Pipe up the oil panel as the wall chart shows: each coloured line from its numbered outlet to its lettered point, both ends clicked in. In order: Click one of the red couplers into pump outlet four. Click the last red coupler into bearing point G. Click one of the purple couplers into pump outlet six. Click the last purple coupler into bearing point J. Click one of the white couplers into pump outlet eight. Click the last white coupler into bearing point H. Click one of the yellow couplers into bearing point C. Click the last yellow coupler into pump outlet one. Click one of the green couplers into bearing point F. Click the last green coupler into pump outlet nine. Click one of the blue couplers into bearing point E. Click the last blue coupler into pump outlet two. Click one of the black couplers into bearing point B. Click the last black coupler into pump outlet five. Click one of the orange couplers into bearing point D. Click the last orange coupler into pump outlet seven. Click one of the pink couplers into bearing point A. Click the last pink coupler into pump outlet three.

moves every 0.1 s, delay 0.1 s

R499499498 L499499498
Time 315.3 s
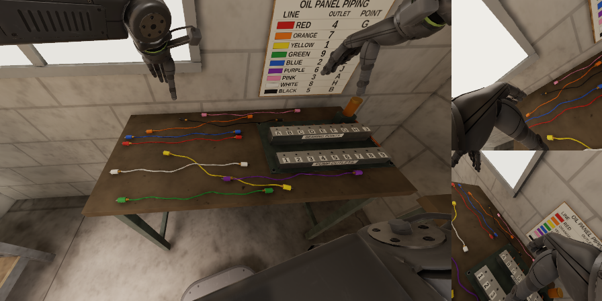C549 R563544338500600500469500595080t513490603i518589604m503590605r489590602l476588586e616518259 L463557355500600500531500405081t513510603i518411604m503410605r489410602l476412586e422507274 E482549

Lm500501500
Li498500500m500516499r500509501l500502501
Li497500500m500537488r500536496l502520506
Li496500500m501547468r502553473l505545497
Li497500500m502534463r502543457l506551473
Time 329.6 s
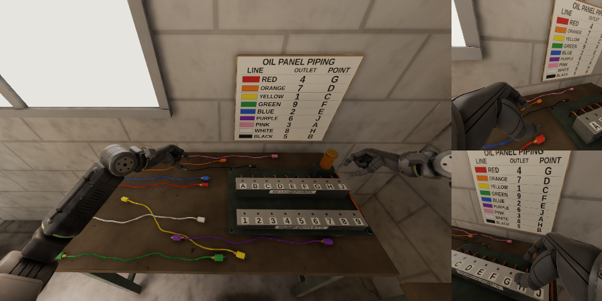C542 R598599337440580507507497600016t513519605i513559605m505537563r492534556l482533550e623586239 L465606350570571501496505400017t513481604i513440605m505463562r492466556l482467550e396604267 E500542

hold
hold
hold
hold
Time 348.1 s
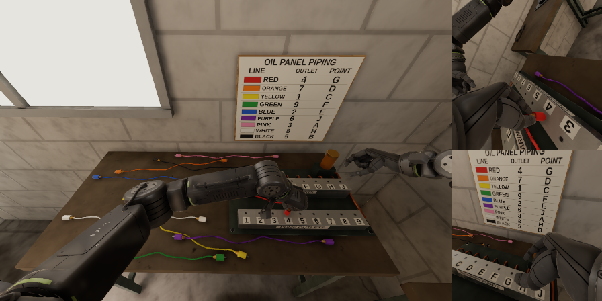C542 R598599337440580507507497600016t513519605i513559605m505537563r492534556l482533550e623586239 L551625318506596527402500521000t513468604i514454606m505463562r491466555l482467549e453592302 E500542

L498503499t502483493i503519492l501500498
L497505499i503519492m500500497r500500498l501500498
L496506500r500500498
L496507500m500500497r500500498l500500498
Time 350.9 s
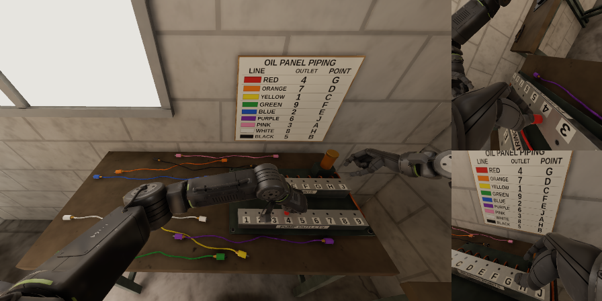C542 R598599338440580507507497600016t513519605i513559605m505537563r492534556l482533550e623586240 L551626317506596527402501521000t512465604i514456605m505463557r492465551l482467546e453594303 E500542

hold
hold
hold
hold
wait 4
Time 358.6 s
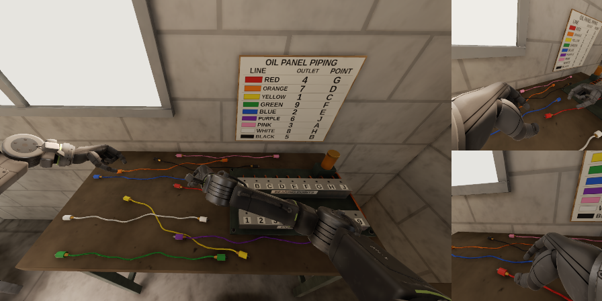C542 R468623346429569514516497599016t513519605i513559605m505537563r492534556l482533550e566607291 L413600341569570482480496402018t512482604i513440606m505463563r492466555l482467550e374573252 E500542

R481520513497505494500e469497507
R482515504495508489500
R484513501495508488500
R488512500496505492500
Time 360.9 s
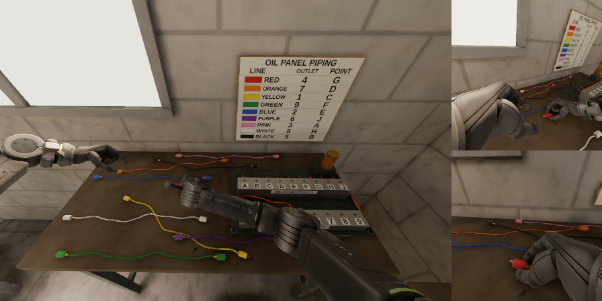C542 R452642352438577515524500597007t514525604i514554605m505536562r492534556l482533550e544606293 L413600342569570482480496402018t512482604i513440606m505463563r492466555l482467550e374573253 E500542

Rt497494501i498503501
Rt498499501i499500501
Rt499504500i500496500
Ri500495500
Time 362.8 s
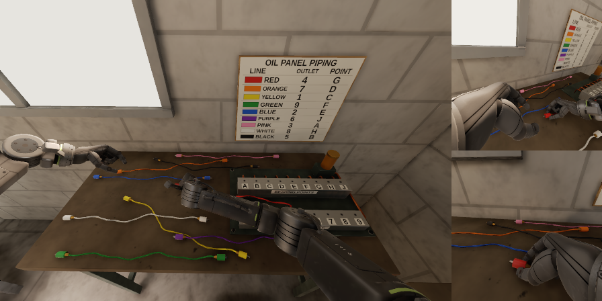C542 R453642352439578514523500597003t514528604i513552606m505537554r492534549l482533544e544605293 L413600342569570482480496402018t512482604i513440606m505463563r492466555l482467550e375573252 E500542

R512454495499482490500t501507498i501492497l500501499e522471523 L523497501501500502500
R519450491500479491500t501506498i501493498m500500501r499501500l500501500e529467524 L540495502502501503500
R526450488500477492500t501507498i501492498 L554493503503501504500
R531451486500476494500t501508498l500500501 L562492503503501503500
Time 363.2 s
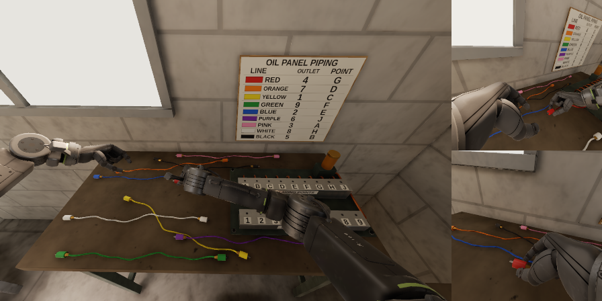C542 R456630350445584504506499600004t513527604i513551605m505538553r492535548l482534543e551599299 L419600342568571483479496402018t512482604i513440606m505463563r492466555l482467550e375573253 E500542

R535452484500476495500t501509497i502491497r500501500 L566490502502500502500
R538454483500475497500t501510497i502490497m500501499 L566490500501499500500
R543457482501475497500r500501499l500500499 L565490498501498499500
R547461482501475497500 L558497497501497499500
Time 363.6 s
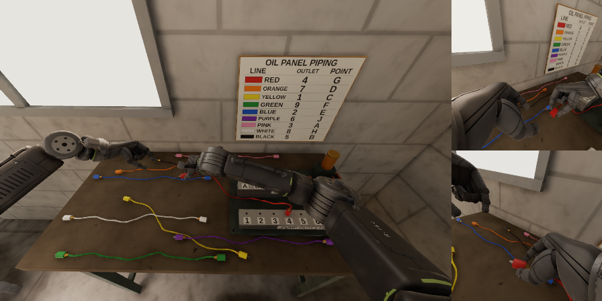C543 R468613344452587489476499597004t514527604i514551606m505538554r491536548l482535544e569587303 L442597343566574484479497402018t512482604i513440606m505463563r492466555l482467550e379578261 E500542

R552466483502476495500 L544509497501497499500
R556471485503477493500 L528516497
R559477487505478491500e549474487 L514513498500499499500
R562481488506478490500e547475484
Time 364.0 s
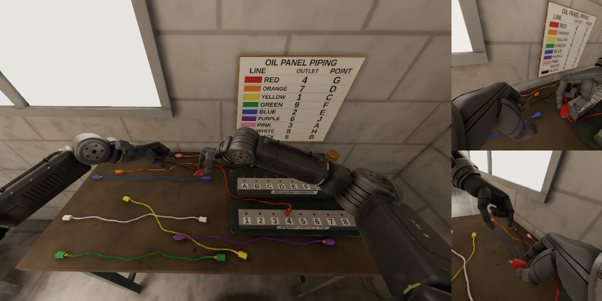C543 R485602339462590480451499587004t514527604i514551606m505538553r491536547l481535543e585578300 L456600343567573486482498402018t512482604i513440606m505463563r492466555l482467550e381582264 E500542

R564486490508479489500 L502502499e500499502
R566490491509480489500
R567494492510481489500
R568497493511482488500
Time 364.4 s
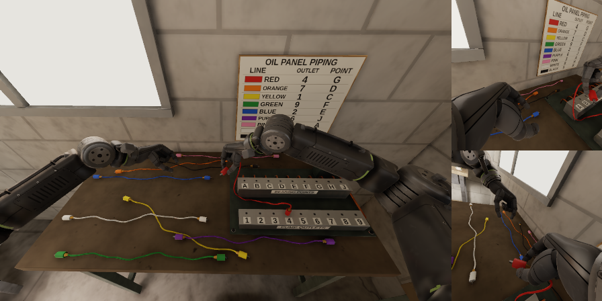C543 R506598336478596482432498573004t514527604i514551606m505538553r491536547l481535543e600572293 L456600343567573486482498402018t512482604i513440606m505463563r492466555l482467550e381581264 E500542

R568500494513483488500
R568503495514484488500
R568504496515484489500
R568505496515485490500
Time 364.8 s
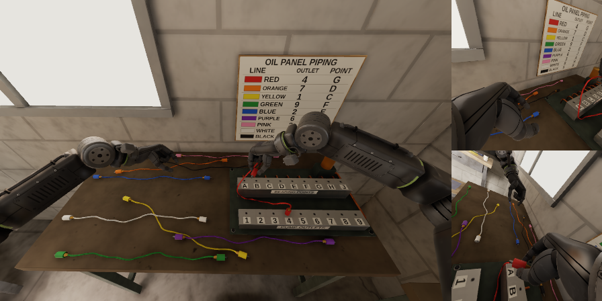C542 R529598335493600494419498559004t514527604i514551606m505538553r491536547l481535543e613569280 L456600343567573486482498402018t512482604i513440606m505463563r492466555l482467550e381581264 E500542

R568506497516485490500
R566506498517486490500
R564506499518486491500t502508498i501492498
R562507500519487492500t502506499i500494499
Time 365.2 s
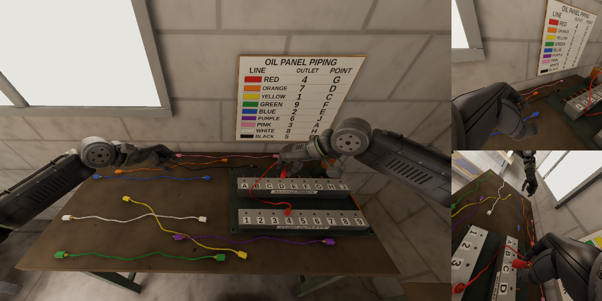C542 R549600335502599510411497545004t514527604i514551606m505538553r491536547l481535543e620567269 L456600343567573486482498402018t512482604i513440606m505463563r492466555l482467550e381581264 E500542

R561508502519487492500t502505499i500495498m500499502r500499501l501500501
R557508505520488492500t501505499m500499503r500499502l501500502
R552508509521490493500r500499502l501499502
R544510512522491494500
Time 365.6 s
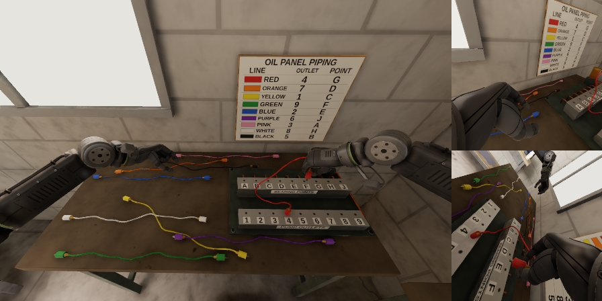C542 R569603337507594532405497531005t515527605i513551605m506537555r491535548l482535544e626563254 L456600343567573486482498402018t512482604i513440606m505463563r492466555l482467550e381581264 E500542

R536513514522492495500
R528517514522491495500
R521521511521489496500
R516524508520488496500
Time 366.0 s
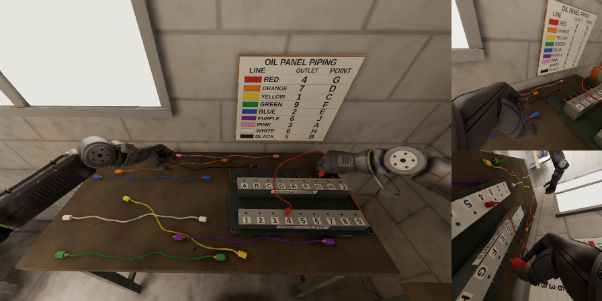C542 R583607343507581558402496518005t515527605i513551605m506537556r492535550l482534545e628561246 L456600343567573486482498402018t512482604i513440606m505463563r492466555l482467550e381581265 E500542

R511525505519487497500
R508524502516487498500t499506498m500500501r500500501l500500501
R505521501513489499500
R503515500509492500500
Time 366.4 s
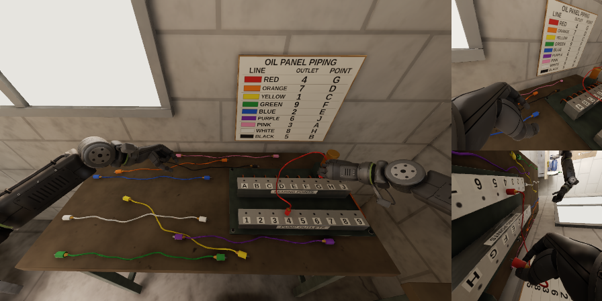C542 R587615345499568574400496503004t514527605i513552605m506537556r492535550l482534546e628564246 L456600343567573486482498402018t512482604i513440606m505463563r492466555l482467550e380581265 E500542

R501508499506495500500
hold
hold
hold
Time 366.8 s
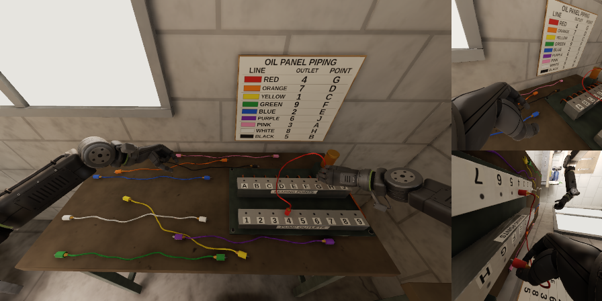C542 R587618346495563578400496497004t514527604i513552605m506537557r492535551l482534546e628565246 L456600343567573486482498402018t512482604i513440606m505463563r492466555l482467550e380581264 E500542

hold
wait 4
R498499499 L498500499
hold
hold
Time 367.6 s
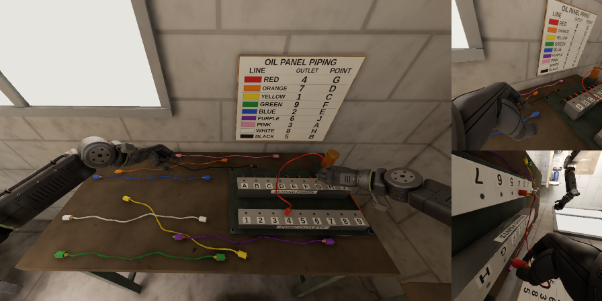C542 R587618346495563578400496496004t514527604i513552605m506537557r492535551l482534546e628565246 L456601343567573486482498402018t512482604i513440606m505463563r492466555l482467550e380581264 E500542

hold
L499499499
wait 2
R499503502500500498500
R498507504499500497500
R498509505499500497500
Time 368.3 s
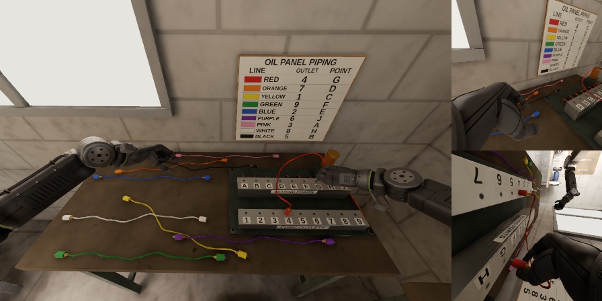C542 R587619346495563578400497496004t514527604i513552605m506537557r492535551l482534546e628566247 L456601343567573486482498402018t512482604i513440606m505463563r492466555l482467550e380581264 E500542

R499508503
R499506500500500499500e499500505
R500504499499500499500
R500501499494500500500
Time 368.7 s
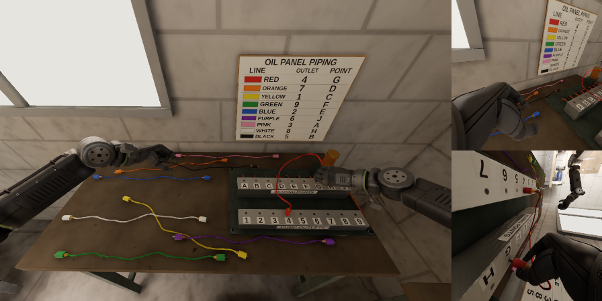C542 R586622347497563577400499496004t514527604i513552605m506537557r492535551l482534546e627566249 L456601343567573486482498402018t512482604i513440606m505463563r492466555l482467550e380581264 E500542

R499500500487500500500
R499499500482500499500
R500498501479500499500
R501498501479500499500
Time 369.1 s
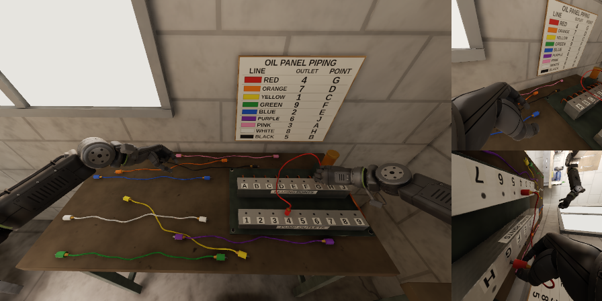C542 R586622347497574567400499496004t512527604i513552605m506537557r492535551l482534546e626567253 L456601343567573486482498402018t512482604i513440606m505463563r492466555l482467550e380581264 E500542

R501498501479501499500
R500498501479501499500
R500498501479500499500
R499498501479500499500t500506499i501493499m500500499r500500499l500500499
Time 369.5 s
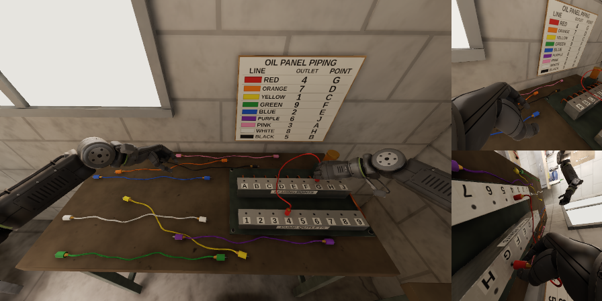C542 R586622347498588547400499497004t513527604i513552605m506537557r492535551l482534546e624568260 L456601343567573487482498402018t512482604i513440606m505463563r492466555l482467550e380581264 E500542

R499498501480500499500
R499498500486500499500
R500499500492500499500
R500499499t502507498i501492498
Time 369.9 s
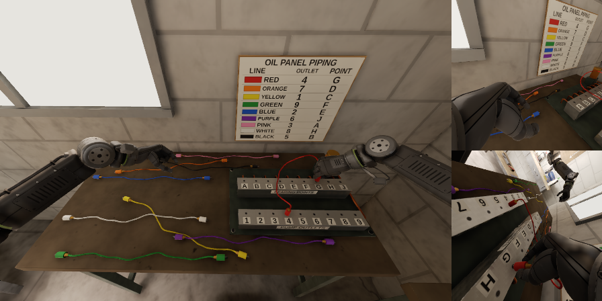C543 R586622347498596529400499497004t511527605i513551606m506537556r492535550l482534545e621569266 L456601343567573486482498402018t512482604i513440606m505463563r492466555l482467550e380581264 E500542

hold
hold
hold
hold
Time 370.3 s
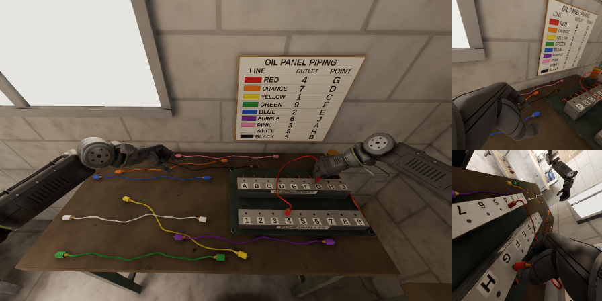C542 R586622347499596527400500497004t511527605i513551606m506537556r492535550l482534545e621569266 L456601343567573486482498402018t512482604i513440606m505463563r492466555l482467550e380581264 E500542

R500500498t502511497i502488496
R500500497500500501500t502514496i502486495m500501499r500501499l500501499
R501501497m500501498r500501498
R501503498t503515495i503485494l501501499
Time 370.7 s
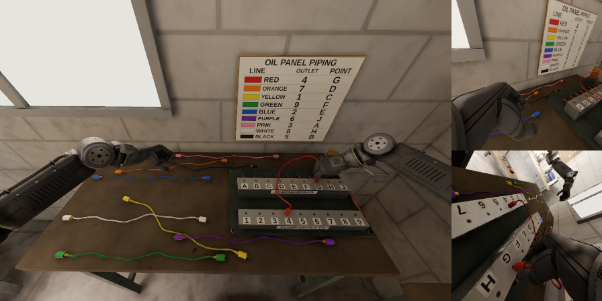C542 R586622347498596527400499497004t511528605i513551606m506537555r492535549l482534545e621569266 L456601343567573486482498402018t512482604i513440606m505463563r492466555l482467550e380581264 E500542

R501505498t503518494i503482493m500500498l500501499
R501506498t504520493i504480492r500501499
R502507498t504523491i504478490l500500499
R503508499t505525489i505475488
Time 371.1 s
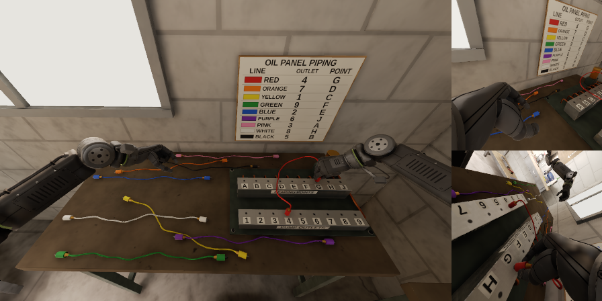C542 R587623347498596527400499497003t510528604i513550606m506538553r492536547l481535543e621570266 L456601343567573487482498402018t512482604i513440606m505463563r492466555l482467550e381581264 E500542

R503508499t506527488i506473487
Ri505473487
R502506499
hold
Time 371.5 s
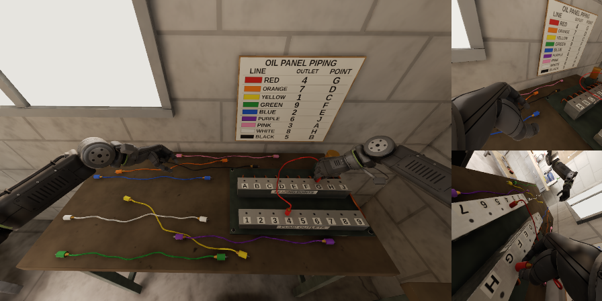C542 R587623347498596527400498497002t509529604i513551606m506538553r492537547l482535543e622570267 L456601343567573487482498402018t512482604i513440606m505463563r492466555l482467550e381581265 E500542

hold
R503508499t508532484i507468482
R504510498t508533482i507466480
R505512498
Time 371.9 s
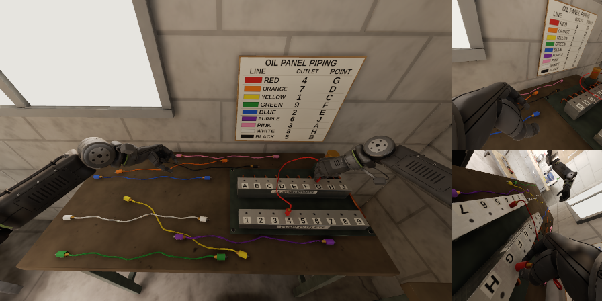C542 R587624347498596527400498497002t509529604i513551606m506538553r492537547l482535543e621570267 L456601343567573487482498402018t512482604i513440606m505463563r492466555l482467550e381582265 E500542

R506513499
R506512499
R506511500
hold
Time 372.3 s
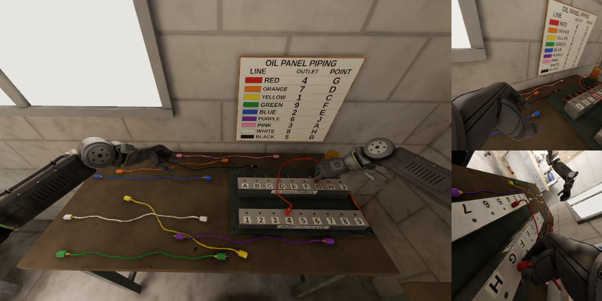C542 R588625347497596527400498497000t505532603i514551606m506538553r492537547l482535543e622571267 L456601343567573487482498402018t512482604i513440606m505463563r492466555l482467550e381582265 E500542

R505508500
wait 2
R503504500
R502500499
R501498499
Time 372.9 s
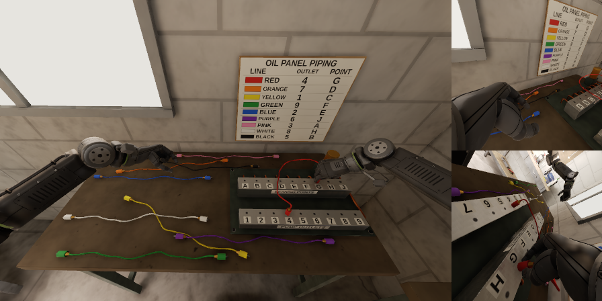C542 R588625347497596527400498497000t505532602i514552606m506538553r492537547l482535543e622571267 L456601343567573487482498402018t512482604i513440606m505463563r492466555l482467550e381582265 E500542

R501497499
R501497499
hold
hold
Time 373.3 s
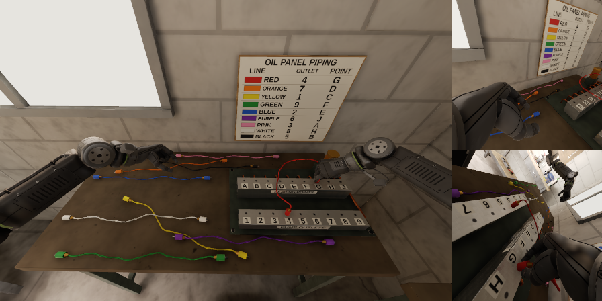C543 R587625346498596527400498497001t506531603i514551606m506538553r492537547l482535543e621570266 L456601343567573486482498402018t512482604i513440606m505463563r492466555l482467550e381581264 E500542

hold
R501497499t510528486i505468482m500500501r500499500 L514499497498500499500
R501495498t508513495i502482492m500499504r500498502l501498502 L530499495496501497500
R501487496500502500500t507495501i499501499m500499507r500498506l501499504 L549498493493503496500
R500477493498505500500t506489501i499508499m500499507r500498507l500499506 L561498491492504496500
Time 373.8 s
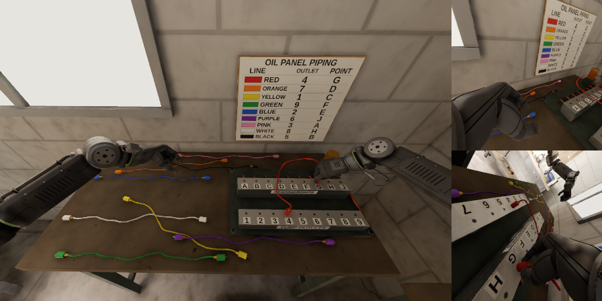C543 R587624346498596526400499497002t507529603i513551606m506537555r492535548l482534544e621570265 L462601342568571484482495402018t512482604i513440606m505463563r492466555l482467550e382582266 E500542

R497466489496511501500t504488501i499510500m500500504r500499506 L569496488492504496500
R493461487493518502500t501491500l500499503 L572497486493503496500
R488464487491525503500t500497500i500503500m499500502l500500501 L573498485
R485469488489530505500i500499500 L572498483499500498500
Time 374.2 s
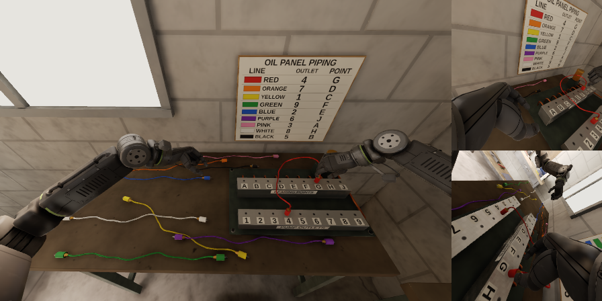C542 R585612342501598520401498515018t513518604i513561605m505536561r492534555l482533549e624565260 L487600338571566474477487404018t512482604i513440606m505463563r492466555l482467550e395591280 E500542

R483477490488533507500i500499500l500500501 L572498479503498499500
R483482492488535508500 L571499477506497499500
R484485495487534509500e503491494 L568503476508496499500
R486486498485533511500 L562508477509496499500
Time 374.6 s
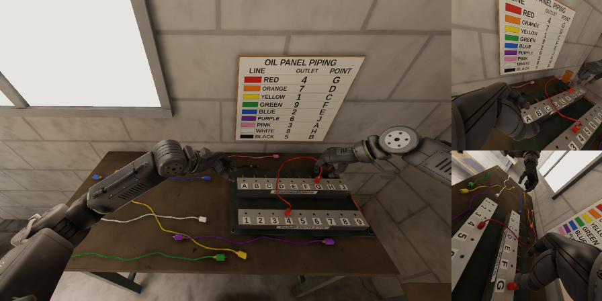C542 R580606339498600506415495552017t513519604i513560605m505536562r492534556l482533550e626562256 L511600331572566479479492403018t512482604i513440606m505463563r492466555l482467550e410597289 E500542

R489485501482530513500 L547516481508496500500
R492485505480528515500 L531521486
R495485508478526517500 L516517492503498499500
R498486511478524518500
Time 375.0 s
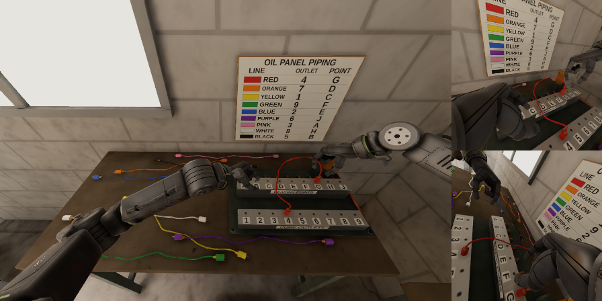C542 R577601340481597488438498578017t513519604i513560605m505536562r492534556l482533550e625561258 L524606327572568486482498402018t512482604i513440606m505463563r492466555l482467550e421605289 E500542

R500490511479523520500
R501496509481523520500
R501504506485523519500
R502510503488521517500
